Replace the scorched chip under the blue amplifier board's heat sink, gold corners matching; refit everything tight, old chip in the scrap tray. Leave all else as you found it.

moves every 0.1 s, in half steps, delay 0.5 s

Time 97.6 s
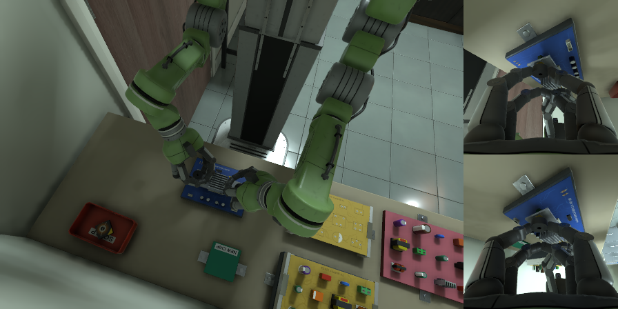C566 R488651300534584458577500563019t516481647i518516645m482505641r482496641e490614399 L512651295466584543422500438019t520516645i518481647m482495641r482505641e568604337

Ri498457473 L503500505499514498500i502547467
Ri498457473 L503500505500522500500i502547467
Ri498457473 L503500505500530500500i502547467
Ri498457473e499502498 L503498505500532500500i503547467e480472477
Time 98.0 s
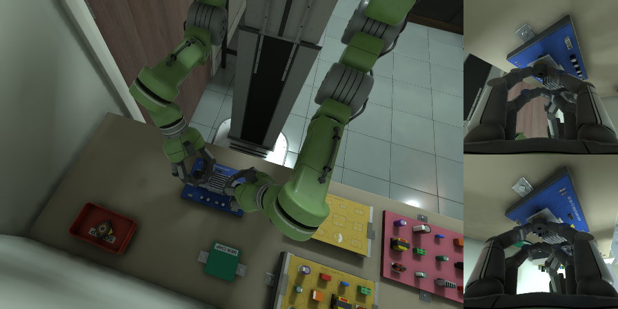C566 R488651300533584457579500561019t517481646i518516645m482505641r482496641e490614399 L512651295467584544420500439019t520516645i518481647m482495641r482505641e568604337

Ri498457473 L503498505500528500500t497469483i503547467
Ri498457473 L503500505499518498500i503547467
Ri498457474 L503500505499510498500i503548466
R499496503i497457474 Li503547467
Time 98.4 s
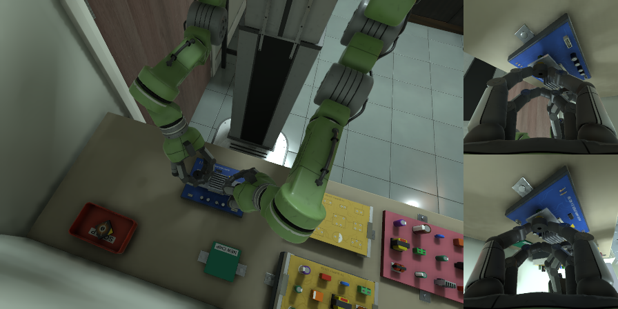C566 R488651300533584457579500561019t517481646i518516645m482505641r482496641e490614399 L512651296471584547415500448019t520516645i518481647m482495641r482505641e566602334

Ri497457474 Li503546468
Ri497457473 Li503546468
Ri497457473 L501498504500500500500i504546468
Ri497457473 Li504546467
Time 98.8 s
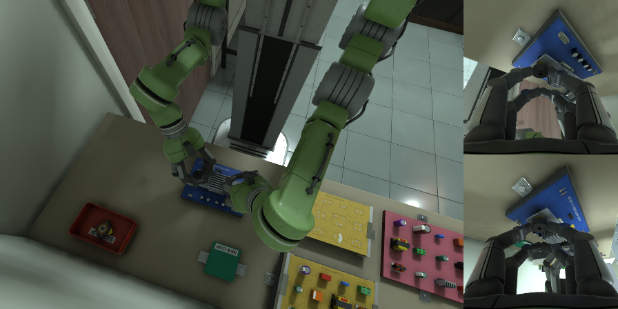C566 R488651300533584457579500561019t517481646i518516645m482505641r482496641e490615399 L513651295479584550408500462018t519516645i518482646m482495641r482505641e564599331

Ri497457474 Li504546467
Ri497457474 Li504545467
Rt502523489i498472487m500480489r500519489 Lt499480492i503531484m500519489r500480489
R499498503500506500500t500504499i500494499m500496499r500504499 L499498510500504500500t500497499i501506499m500504499r500496499
Rt500499500i500500501m500501500r500499500 L499498510500506500500t500501500i500499500m500499500r500501500
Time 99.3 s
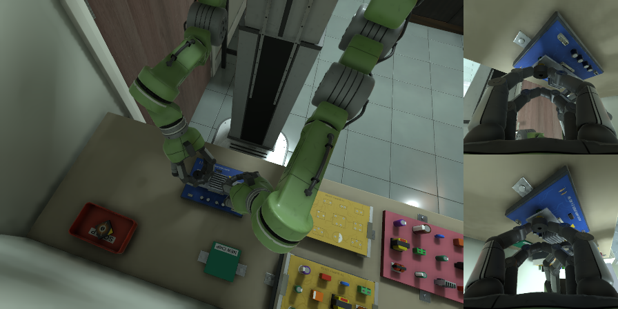C566 R488651300533584457579500561019t517481646i518516645m482505641r482496641e490615399 L513651295480584550407500462018t519516645i518483646m482495641r482505641e564599331

Rt500498500i500501500m500502500r500498500 L499500510t500501500i500499500m500498500r500502500e496492498
R499498503500504500500t500498499i500501499m500502499r500498499e500498500 Lt499501499i500499499m500498499r500502499e497490499
Rt500498499i500501499m500502499r500497499e500504500 Lt499501499i500498499m500498499r500502499
Rt501494500i500507500m500512502r500487502 L499498506t499507500i500493500m500488502r500512502
R501496502t501488501i500515501m500520504r500479505 L501488504t499515501i500486500m500479504r500521504
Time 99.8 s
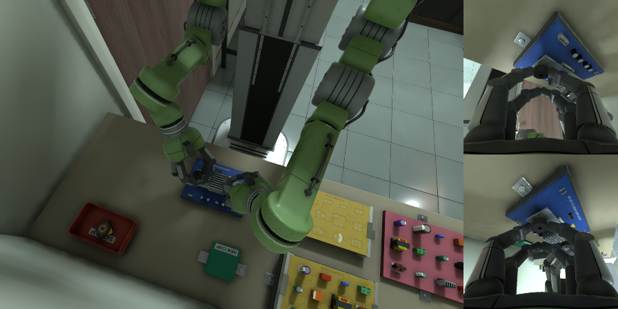C566 R488651300532584456581500559023t516479647i518518646m482507642r482494642e490615399 L513651295481584551406500465022t520519646i518481647m482493642r482507643e563598331

R501494502t501488501i500516501m500523505r500477505 L501478502499494498500t499518501i500485500m500476504r500524504
R501490502t501492500i500510501m500517503r500483503 L501468502497482495500t500510501i500490500
R501482502501498502500r500490501 L504460502492468491500t500502500m500490501
R498468501502496503500i500501500 L517454501490452488500r500504500
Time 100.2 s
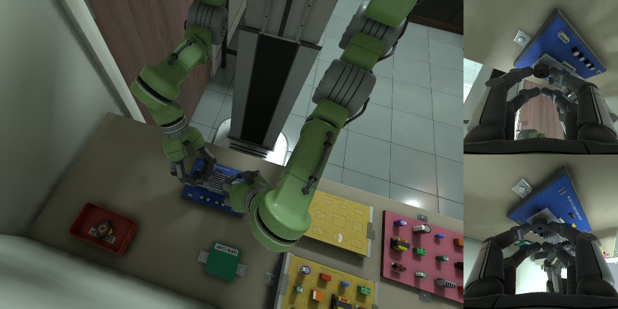C566 R488651300532584456581500558029t517476646i518521646m482511642r482490641e490615400 L513651296481584551406500465027t519522645i518478646m482490642r482510642e563597331

R493458497502496503500m500502500 L529456500490440488500e535508546
R480452492505494504500 L538462496491438489500e536526548
R467452486509492506500r500499500e482470447 L546468494492436491500e535532546
R456452481509492506500m500501500e488472467 L549470491494436494500e534534545
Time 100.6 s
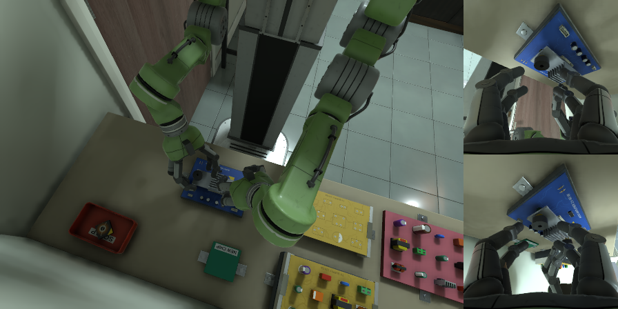C566 R488649300532584456581500558054t518465647i518535647m482533647r482467646e490614399 L513645296478586546411502454056t518537647i518465647m482467646r482533646e565594334

R451456480507492507500e476466442 L551474493496436498500e531532544
R451462480509492506500 L551474493497438502500
R457466483506492506500 L544472495498444504500
R468474488505494504500 L536480496499458506500
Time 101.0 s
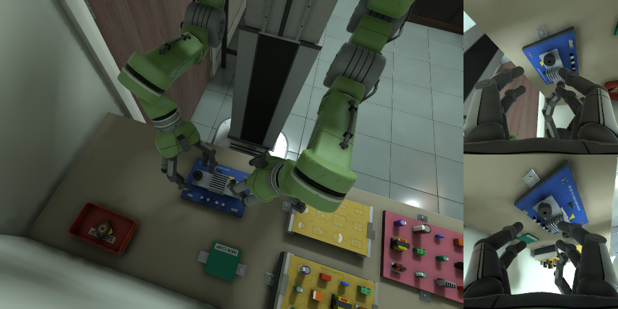C566 R484639298531587461578500562055t518464647i518535647m482535647r482465646e488610391 L520636295468591526442503419055t518535646i518465647m482465646r482534646e573598345

R478482493502496503500 L522488497499474503500
R489492498 L512494500501488502500
hold
Re497512492
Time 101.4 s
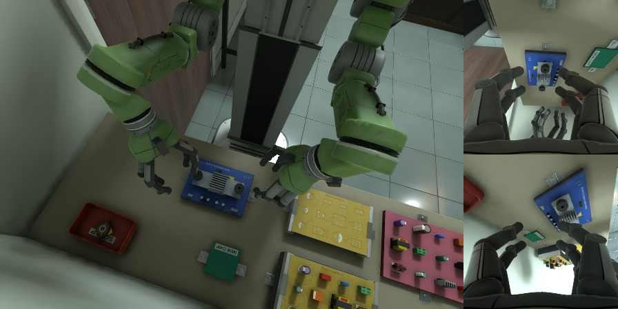C566 R473631293529590468574500567055t518464647i518535647m482535647r482465646e483604380 L532630292459591505488500401055t518535646i518465647m482465646r482535646e579603355

hold
hold
R501498502
hold
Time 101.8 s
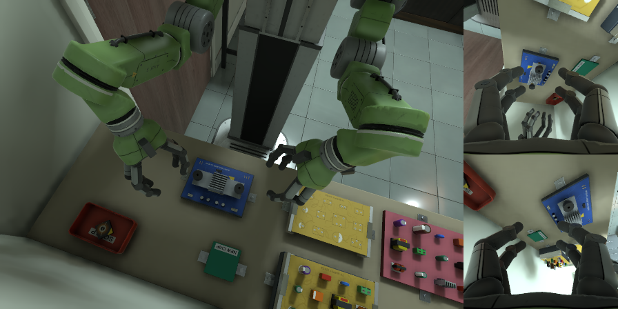C566 R470629292529591469573500568055t518464647i518535647m482535647r482465646e481602377 L534629292457590502496500400055t518535646i518465647m482465646r482535646e581604358

hold
hold
hold
hold
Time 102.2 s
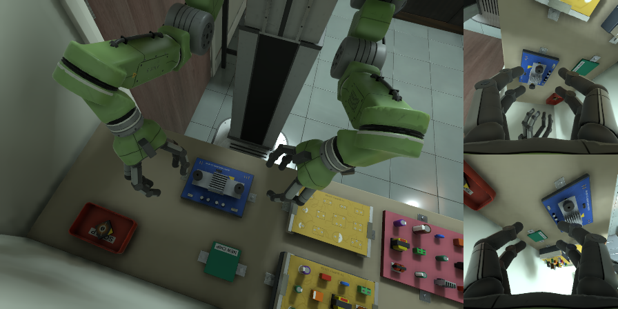C566 R470629292529591469573500568055t518464647i518535647m482535647r482465646e481602377 L534629292457590502496500400055t518535646i518465647m482465646r482535646e581603358

hold
hold
hold
hold
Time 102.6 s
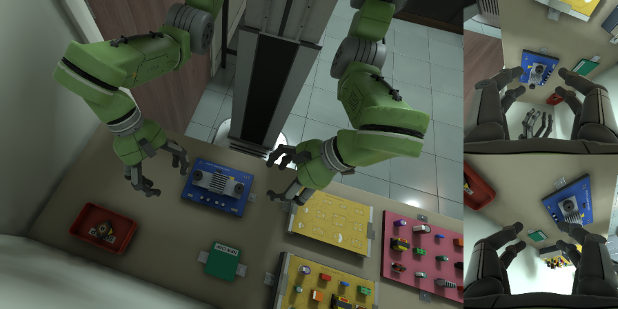C566 R470629292529591469573500568055t518464647i518535647m482535647r482465646e481602377 L534629292457590502496500400055t518535646i518465647m482465646r482535646e581603358

hold
hold
hold
hold
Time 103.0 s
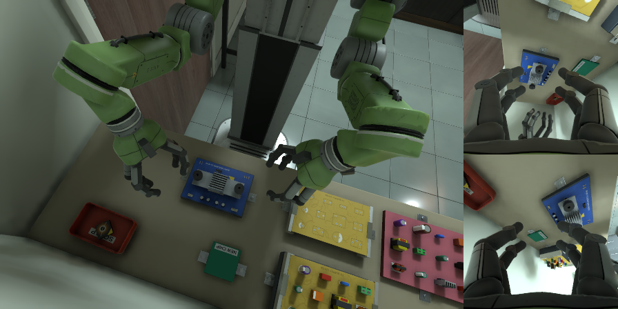C566 R470629292529591469573500568055t518464647i518535647m482535647r482465646e481602377 L534629292457590502496500400055t518535646i518465647m482465646r482535646e581603358

done
